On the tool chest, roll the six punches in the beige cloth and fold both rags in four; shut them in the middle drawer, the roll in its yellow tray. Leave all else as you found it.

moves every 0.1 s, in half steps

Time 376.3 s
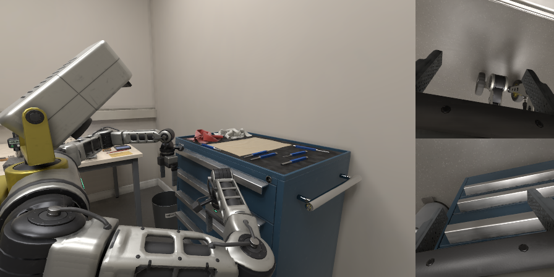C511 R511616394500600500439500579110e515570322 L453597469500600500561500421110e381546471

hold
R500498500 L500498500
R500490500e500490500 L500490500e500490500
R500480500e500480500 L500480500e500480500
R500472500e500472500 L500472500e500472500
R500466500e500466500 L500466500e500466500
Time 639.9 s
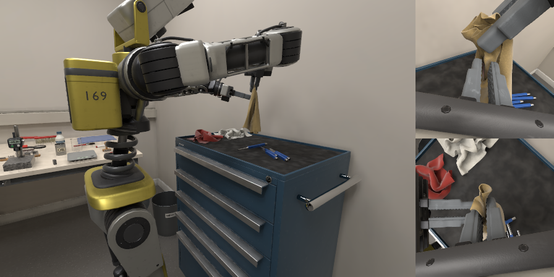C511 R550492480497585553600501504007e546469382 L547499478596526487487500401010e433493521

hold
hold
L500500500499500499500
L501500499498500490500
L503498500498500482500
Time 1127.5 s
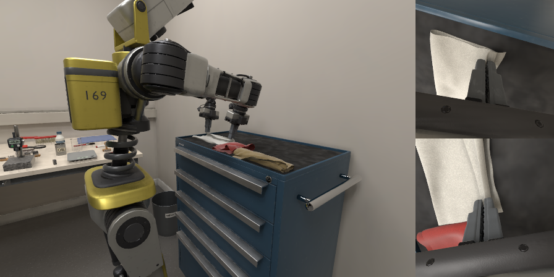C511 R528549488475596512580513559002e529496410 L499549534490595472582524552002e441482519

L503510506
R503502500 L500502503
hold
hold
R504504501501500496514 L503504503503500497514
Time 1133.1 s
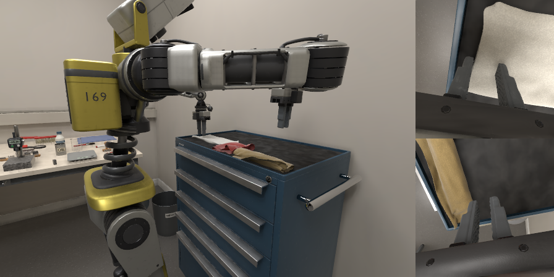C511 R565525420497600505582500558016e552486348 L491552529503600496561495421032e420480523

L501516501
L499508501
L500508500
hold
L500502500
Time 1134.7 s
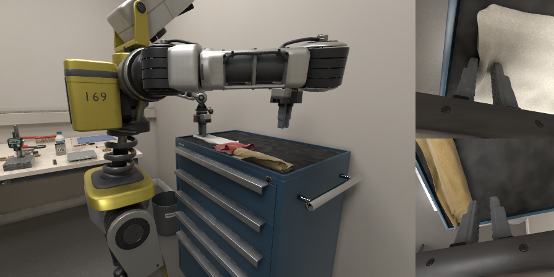C511 R565525420497600505582500558016e552486348 L492555528503600496561495421017e421481523

L503502497
L503502497500500500497
hold
L501502499500500500497
L503502497
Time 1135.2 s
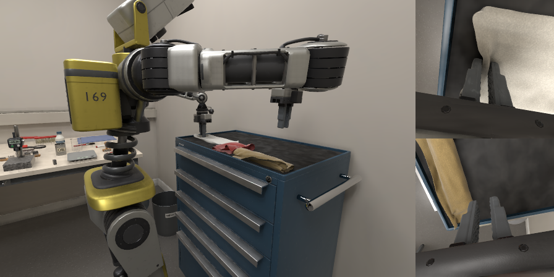C511 R565525420497600505582500558016e552486348 L493555527503600496561495421011e422481523

L503502497500500500497
L503502497
hold
hold
hold
L500502500500500500497
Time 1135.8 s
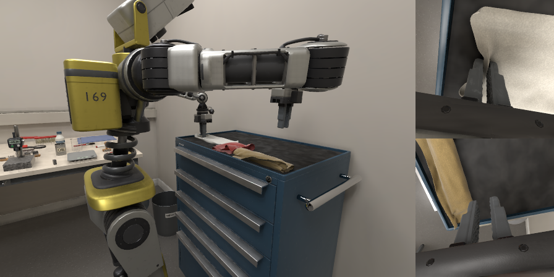C511 R565525420497600505582500558016e552486348 L493555527503600496561495421007e422481523

hold
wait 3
L500500500
L500496500
L500494500
L500492500
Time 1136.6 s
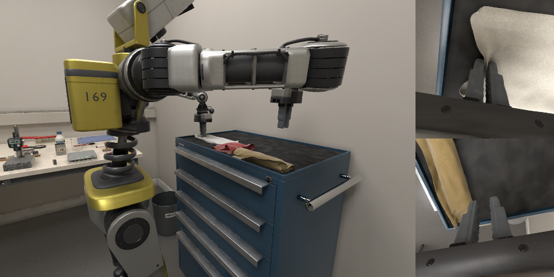C511 R565525420497600505582500558016e552486348 L493554527503600496561495421005e422481523

L501482499
L504472496
L506468494
L506472494
L501484496
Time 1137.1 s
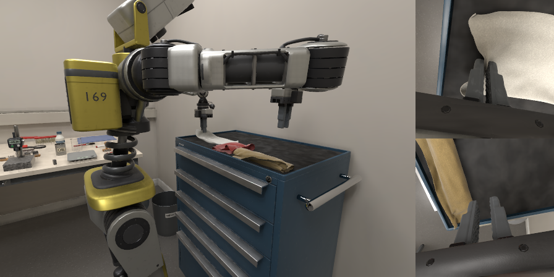C511 R565525420497600505582500558016e552486348 L494547526503600496561495421005e422479523

L501494499
hold
hold
L506482491506500506500
L511466483511500508500
L515458479513500510500
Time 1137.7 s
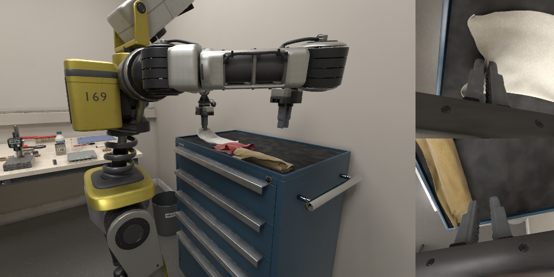C511 R565525420497600505582500558016e552486348 L495543524500600500561500421005e424476522

L515462479511500508500
L517470480509500508500
L517480480509500508500
L517484477507500507500
L517486477509500506500
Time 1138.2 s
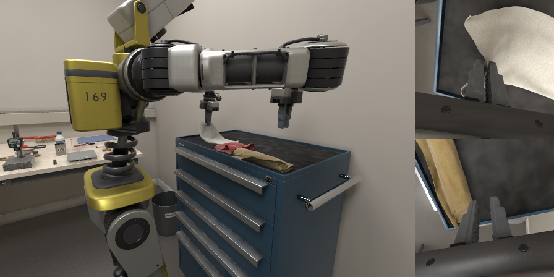C511 R565525420497600505582500558016e552486348 L500536518492599509561512422005e433472520

L518484478507500504500
L518486478507500504500
L518492476507500507500
L521498473509500508500
L522500471510500507500e545486479
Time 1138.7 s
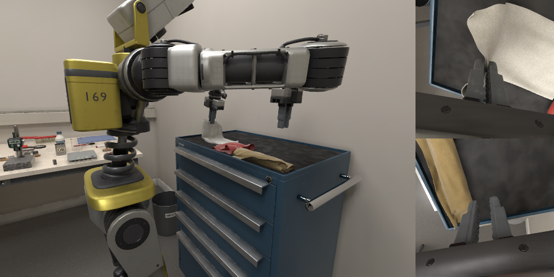C511 R565525420497600505582500558016e552486348 L505533511487598516560521423005e442469516

L521500473510500507500
L521500473510500507500
L521502473510500510500
L521506473511500508500
L521512473510502507500
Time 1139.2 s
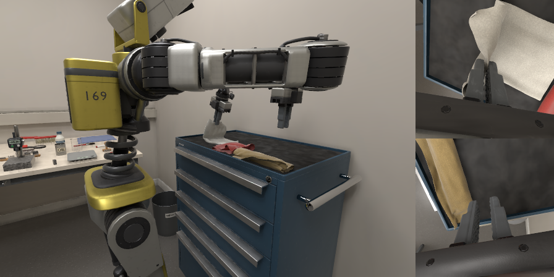C511 R565525420497600505582500558016e552485348 L510534504480595526558533425005e454467510

L521514473510500507500
L521514473510500507500
L521514473510500507500
L521514473509500508500
L522518474510500507500
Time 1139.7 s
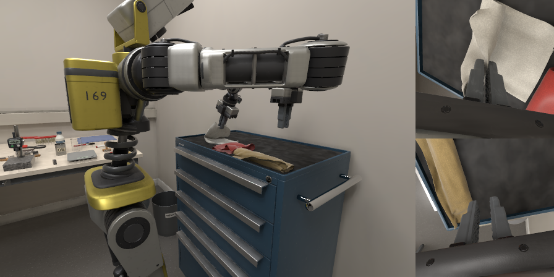C511 R565525420497600505582500558016e552485348 L516537496473590534555543429005e465469502

L521524473511500508500
L522526471511502508500
L521522473510502507500
L512514484507500504500
hold
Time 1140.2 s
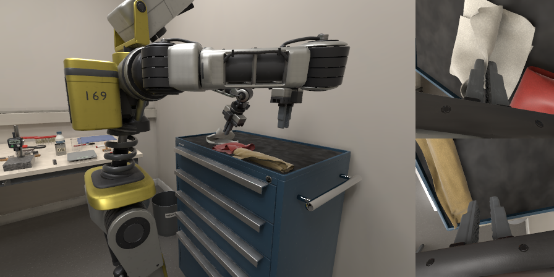C511 R565525420497600505582500558016e552485348 L521543490468585542552553433005e475474492

hold
hold
hold
hold
L504506496504500504500
L508514489507500507500
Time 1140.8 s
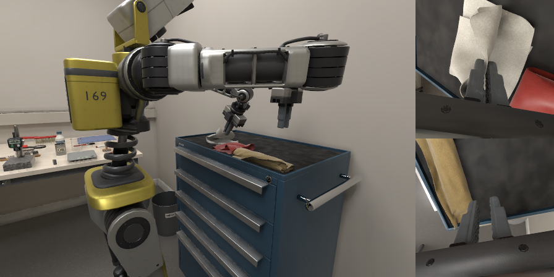C511 R565525420497600505582500558016e552485348 L522544490467584543552554434005e476475491

L511518486509500508500
L510516487510500507500
L506514491
L506512494503500503500
L504512496501500501500
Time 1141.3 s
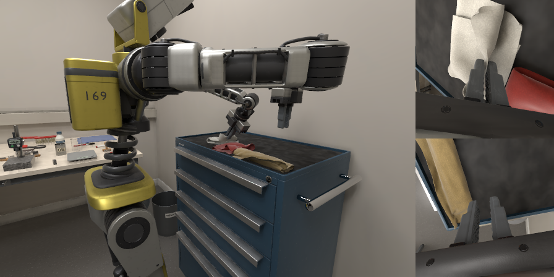C511 R565525420497600505582500558016e552485348 L524548487463580548549561437005e481479484

L504510496
hold
L500502500501500501500
hold
hold
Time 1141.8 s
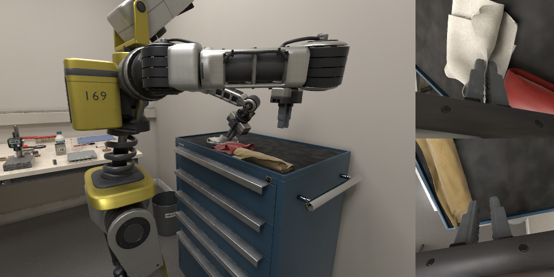C511 R565525420497600505582500558016e552485348 L524549486462579548548562438005e482481483

L501500499499500499513
L501502496497500497500
L504502493494500494500
L508502491491500494500
L508502491490500493500
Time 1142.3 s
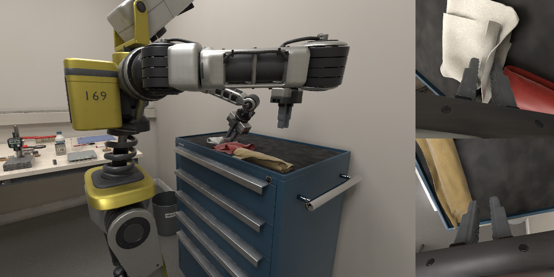C511 R565525420497600505582500558016e552485348 L525550485465582545550557435018e481480484

L508502489490500493500
L510498487491500492500
L510494487490500490500
L511492486489500492500
L511490486487500490500
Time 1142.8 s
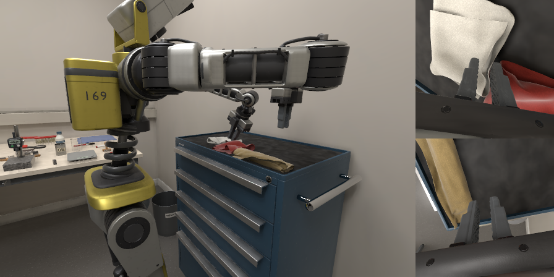C511 R565525420497600505582500558016e552485348 L528549481471588537554547430018e479479486

L508476489483500486500
L506460494477500483500
R499500501499500499500 L504452496474500481500
L504454496476500482500
R500500500 L503472497486500489500
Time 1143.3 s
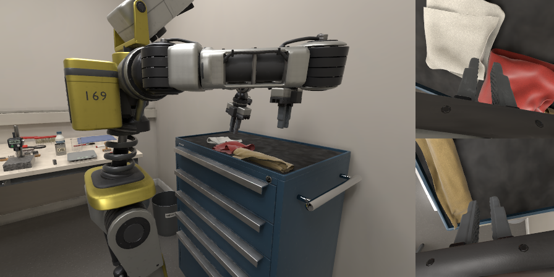C511 R565525420497600504582500558016e552485349 L530539479486597519559523423018e472473496

L501490499
L500500500
hold
E499502
E491518
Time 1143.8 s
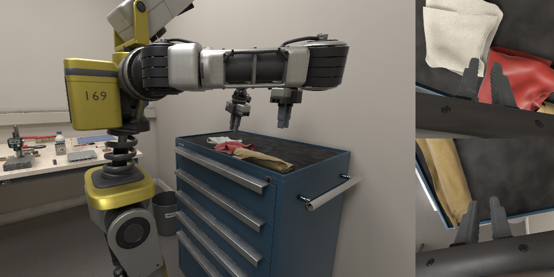C511 R565525420497600504582500558016e552485349 L530538479487598517560521423018e471473497

E479545
E467569
E464576
E472560
hold
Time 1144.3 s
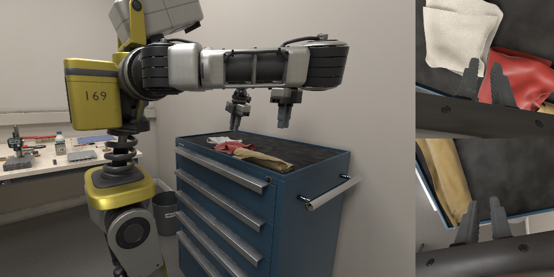C511 R565525420497600504582500558016e552485349 L530538479487598517560521423018e471473497

hold
hold
hold
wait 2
R497502501500500500540 L496498502498498499500
R482512498500500500540 L475492515498492492500e468482529
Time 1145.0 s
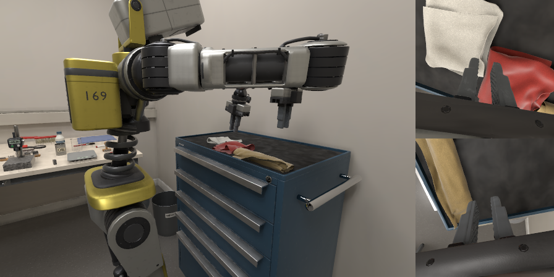C511 R564525420497600504582500558033e552485349 L529538479487598516560521423018e470473498

R466526496498500499536 L454486529500486483500
R457530495497500498500 L440482534499484480500
R457530495497500498500 L440482534499484480500
R457532495497502498500 L443482534499484480500
R457532495 L443482534499482480500
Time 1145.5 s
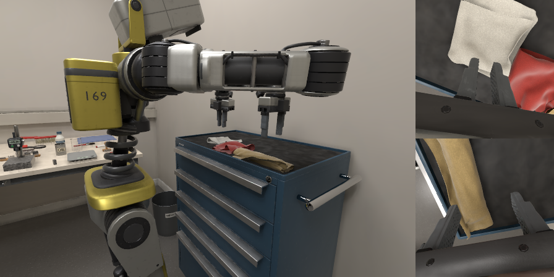C511 R554533419499600502582500557069e551488346 L515533488503599515573508432018e450467512

R457532495498500499500 L442480535499482480500
R462530496497500498500 L442480535498484482500
R477518499 L442482535498484482500
L442484535499482480500
L442486535501478477500
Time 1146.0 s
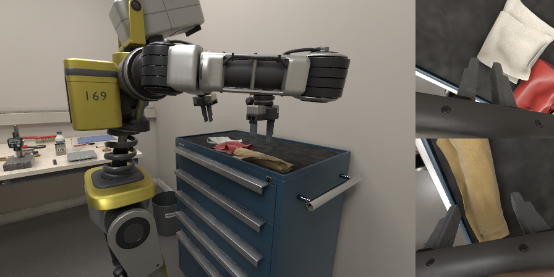C511 R546539418501600500582499557069e551491346 L499528498519597516583492445018e424468521

L441492533504476476500
L440496531504474476500
L440496531504474476500
L439494533504474476500
L439494533504474476500
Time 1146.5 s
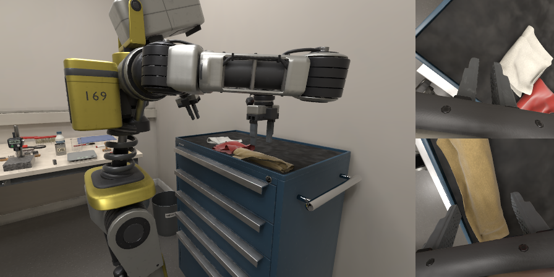C511 R546539418500600500582500557069e551491346 L483526506537589526590473465018e396477521

L439494533504474476500
L443494534503476478500
L465496522502484487500
L490500508501494496500
hold
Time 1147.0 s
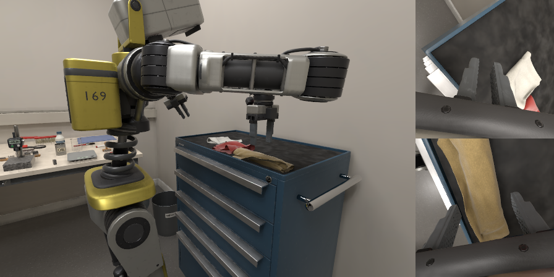C511 R546539418500600500582500557069e551491346 L471525513545582535589459480018e377486514

hold
hold
hold
R500510500500500500491
R498520499
